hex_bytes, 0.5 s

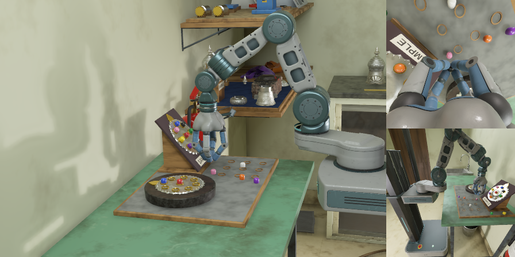R 31 604 1792, 0 100 0, -24 0 -97, 11, tips 0 -15 157, 15 0 157, 0 16 158, -15 0 157. Base. Camera 688, -1 27 96, 100 5 0

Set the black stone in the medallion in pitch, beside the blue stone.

51BCAA76F8137EF7E3FFD800800800800800800800800800800800800800800800
